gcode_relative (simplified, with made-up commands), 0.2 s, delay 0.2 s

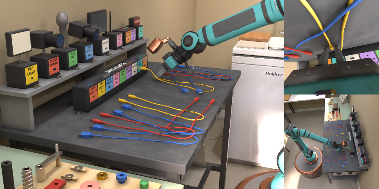R 662 -128 18, 69 -6 -72, 9 100 0, 21. Camera 211 1380 463, 31 -89 -32, -94 -33 1

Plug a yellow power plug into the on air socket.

G91 G1 X0.0 Y0.0 Z0.0 A0.0 B0.0 C0.0 S0.0
